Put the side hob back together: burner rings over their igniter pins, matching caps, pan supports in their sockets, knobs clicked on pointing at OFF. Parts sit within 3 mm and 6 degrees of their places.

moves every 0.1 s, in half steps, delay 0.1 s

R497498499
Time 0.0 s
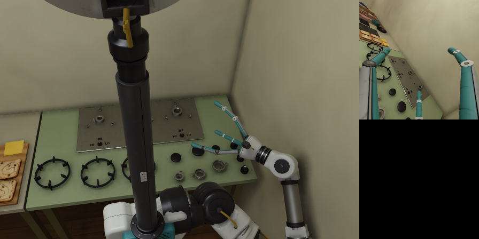C547 R530717441422507562561488578175t500404700i583548700m417548700e596771329

B501504499
B504513497
B509526495
B513539492
B516550490
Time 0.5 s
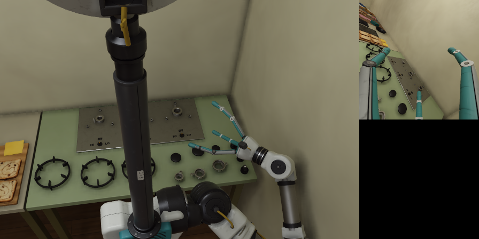C547 R525718441422506563562489578175t500404700i583548700m417548700e591770329

B519558488
B521561487
B521561487
B520558488
B518553489
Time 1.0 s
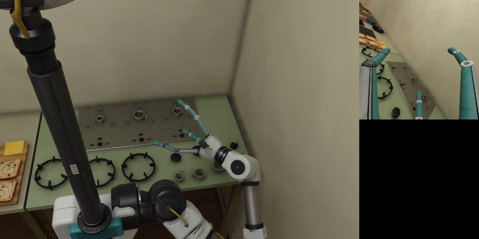C547 R494717442425507566565488575175t500404700i583548700m417548700e559770327

B515545490
B512535492
B508523495
hold
hold
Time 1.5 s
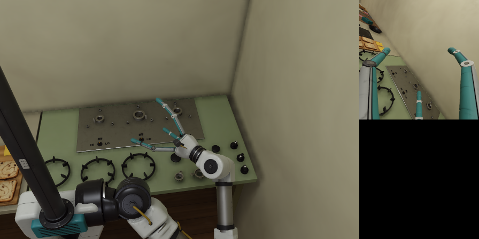C547 R477717444427507568567488573175t500404700i583548700m417548700e535771327

hold
hold
hold
hold
hold
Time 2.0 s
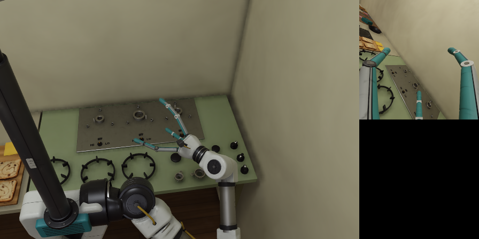C547 R480718444427507568567489573175t500404700i583548700m417548700e535771327

hold
hold
hold
hold
R503500503484504504500t500505500i495497500m505497500
R509502507464508508500t500511500i491495500m509495500
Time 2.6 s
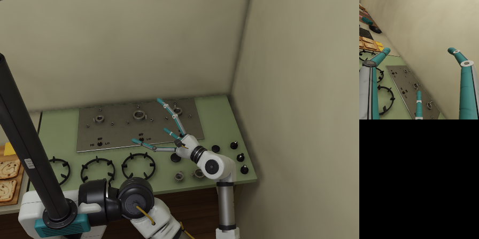C547 R479717444427507568567488573175t500404700i583548700m417548700e535771327

R519506514443514513500t500512500i490494500m510494500
R525510520427522517500t500511500i491495500m509495500
R530512525418530521500t500511500i490495500m510495500e570352491
R530514526416536521500t500511500i491495500m509495500
R530514526418542521500t500511500i491494500m509494500
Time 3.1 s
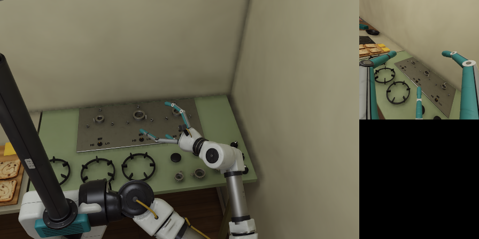C547 R484721447434530569575527560141t500424700i566539700m434539700e546750324

R528514525420548520500t500511500i491494500m509494500
R526512526424556520500t500511500i491494500m510494500
R525512524428562519500t500511500i490495500m510495500
R526512526431566517500t500511500i490495500m510495500e525380550
R526514526435570516500t500511500i490495500m510494500e523394562
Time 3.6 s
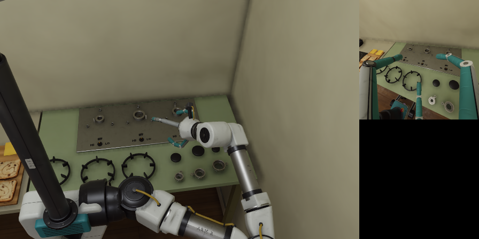C547 R492726452452560564581558507105t500442700i551530700m449530700e556719328

R525514529441574515500t500512500i490494500m510494500e519406572
R525516529446580511500t500504500i495497500m505497500e518416581
R524516527452582509500t500519497i476486496m524486496
R525516529457586507500t500502500i497498500m503498500
R527518528463586504500t500511499i486492498m513492498
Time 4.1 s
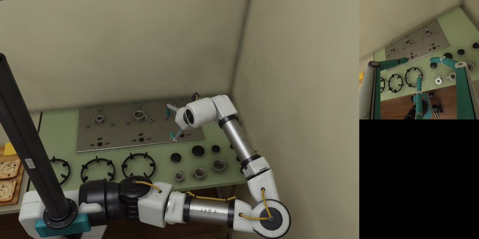C547 R499732457478581554562554443058t500463698i530517698m471517698e560699344

R524518527471584503500t500492501i509505501m490506501
R520514522478572500500
R513508516485556500500
R506502508493534499500
R501500502
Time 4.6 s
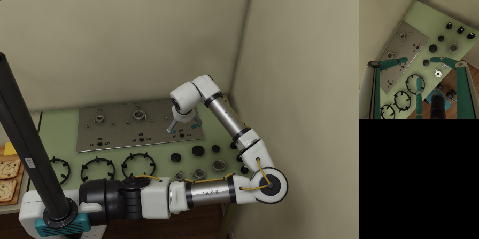C547 R505736461501590544526542413074t500456699i537521699m463522699e562694367

hold
R497496497500502500500
hold
hold
R506516489499494498500t500505500i496498500m504498500
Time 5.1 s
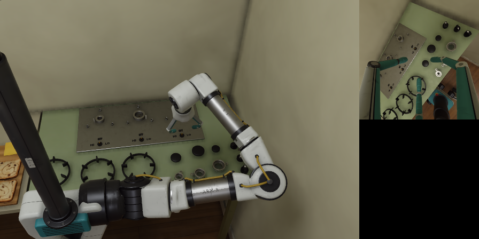C547 R506736462504591542519541411075t500456699i537522699m462522699e562695370

R518538475498488496500
R535568458498480494500t500501500i500500501m500500501
R547590446498476494500t500508499i490494499m510494499
R555606439498472494500t500501500i499499500m502499500
R559616437497470497500t500506500i492495499m508495499
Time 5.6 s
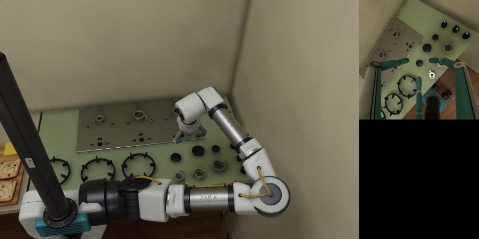C547 R512748456502591541530539413059t500464699i530517699m469518699e560690356

R557620438496470495500t500497501i504502501m496502501e472506388
R556622440498470494500
R549624445498472494500
R545620451498474494500
R532606463498480496500i501501500
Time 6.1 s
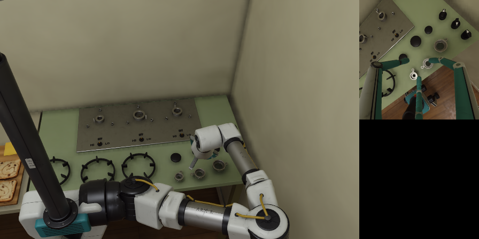C547 R524773444497592540549536421064t500462700i533519700m467519700e555690333

R522586474498484496500
R509554485
R501526493
hold
R497500499
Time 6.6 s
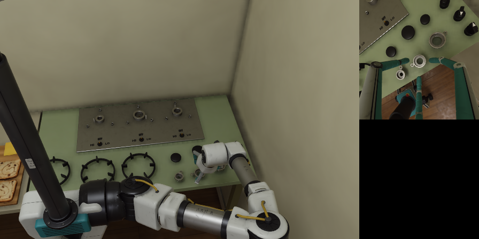C547 R527787440495592539556535425065t500462700i534519700m466519700e554691330

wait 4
R496496500e501510497
R494494500
hold
hold
hold
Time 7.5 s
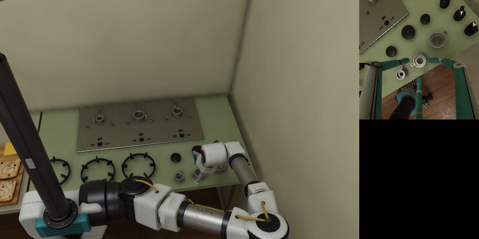C547 R527786440495592539556535425065t500462700i534519700m466519700e554692330

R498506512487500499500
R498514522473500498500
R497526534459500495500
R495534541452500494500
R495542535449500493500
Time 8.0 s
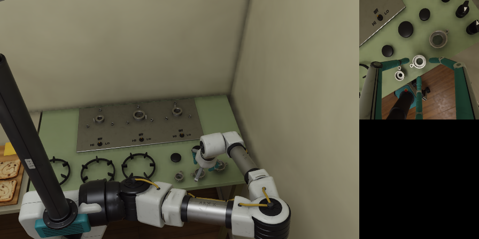C547 R527790442496597525557522421065t500462700i534520700m466519700e558693341

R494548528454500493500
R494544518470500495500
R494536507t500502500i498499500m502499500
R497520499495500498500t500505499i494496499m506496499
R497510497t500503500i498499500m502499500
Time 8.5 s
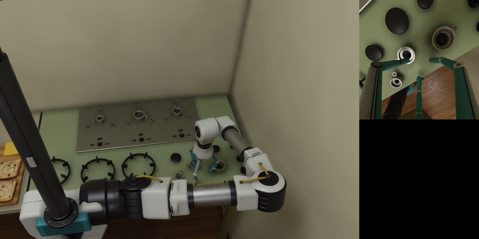C547 R527799446499600500557501418063t500463700i533519700m467519700e563701367

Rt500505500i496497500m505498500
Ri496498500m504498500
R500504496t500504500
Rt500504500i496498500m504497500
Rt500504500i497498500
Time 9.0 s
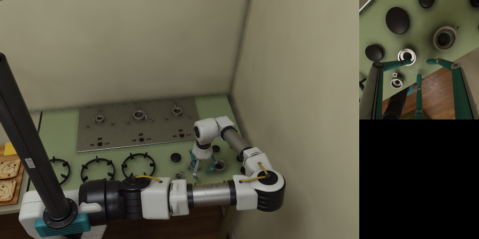C547 R526799446499600501557501418050t500467699i526515699m474515699e563702368

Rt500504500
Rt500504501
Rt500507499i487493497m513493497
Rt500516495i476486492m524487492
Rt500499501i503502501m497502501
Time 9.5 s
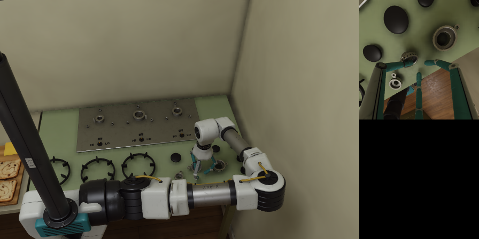C547 R527800446499600500557500418028t500477698i516509698m484509698e563702368

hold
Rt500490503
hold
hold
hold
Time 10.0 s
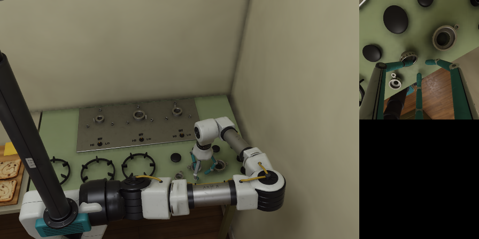C547 R527800446500600500557500418041t500473700i523514700m477514700e563702368

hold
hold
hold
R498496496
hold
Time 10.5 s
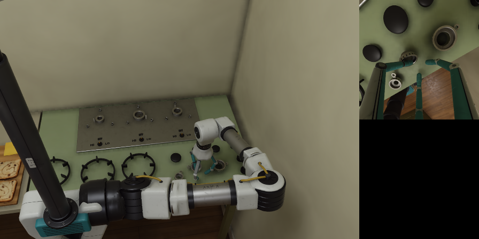C547 R527800446500600500557500418041t500473700i523514700m477514700e563702368

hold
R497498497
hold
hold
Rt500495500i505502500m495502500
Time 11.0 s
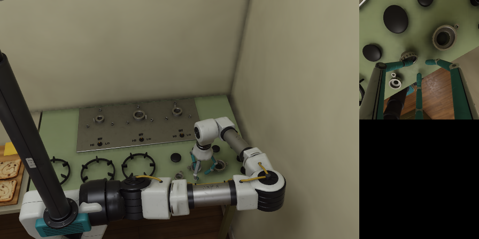C547 R527800445500600500557500418041t500473700i523514700m477514700e563702368

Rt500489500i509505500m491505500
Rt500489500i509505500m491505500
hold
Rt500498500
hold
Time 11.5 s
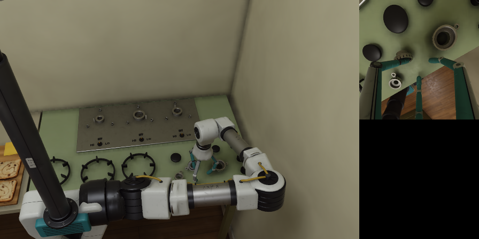C547 R527800445500600500557500418064t500461700i533519700m467519700e563702368

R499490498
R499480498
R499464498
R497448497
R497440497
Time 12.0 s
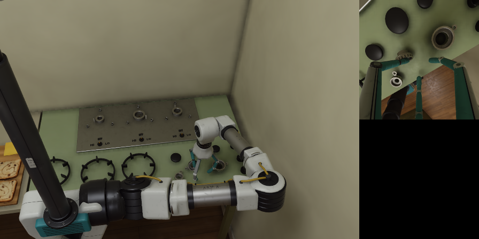C547 R527797445500600500557500418064t500461700i533519700m467519700e563701367

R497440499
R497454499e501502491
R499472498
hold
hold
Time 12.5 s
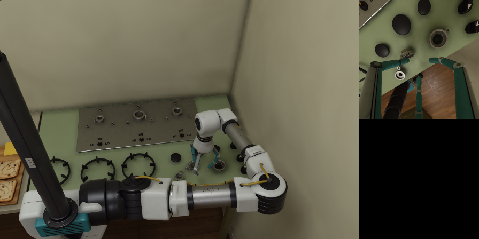C547 R527788445500600500557500418064t500461700i533519700m467519700e563701365

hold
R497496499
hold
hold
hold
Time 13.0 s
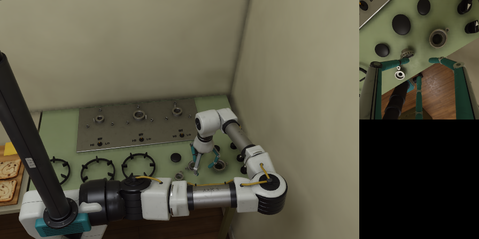C547 R527787445500600500557500418064t500461700i533519700m467519700e563701365

R492496516500488500500t500498500i502502500m498502500
R483494537500474500500t500492500i507504500m493504500
R474496563500458500500
R469498578502446499500
R468502585502442499500
